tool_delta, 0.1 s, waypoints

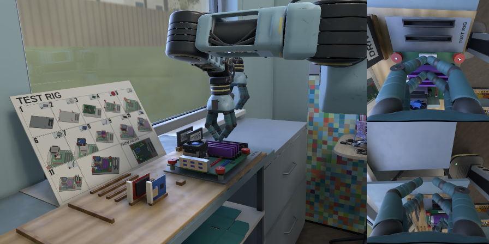R 194 206 1175, -8 99 -11, 81 0 -58, 17, tips 19 -17 131, 19 16 132, -19 17 131, -19 -17 131. L 110 257 927, 1 100 0, 84 0 -55, 0, tips 19 5 131, 19 -8 130, -19 -8 130, -19 5 130. Base. Camera 342, -1 22 98, 100 5 0

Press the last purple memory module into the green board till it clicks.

R499500500500500500499t500501501i500500499m500501500r500500500 L500500500500501499500t500499499i500503499m500503499r500497499 B500500500
